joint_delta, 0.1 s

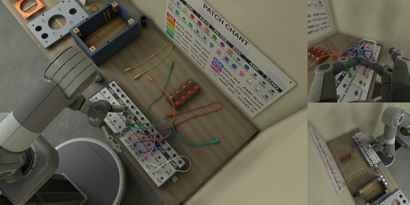R joints 19 53 30 144 114 -117 136, 409 -179 152, 28 -89 -35, -96 -30 -2, 3, tips 0 -15 159, 30 94 177, 0 11 161, -30 94 177. Torso joints 876. Base. Camera 311 -425 1184, 23 22 -95, 66 -75 -2

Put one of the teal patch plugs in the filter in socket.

R438560472486531495566498t500519487i500500500m500471477r500499500 B500500500
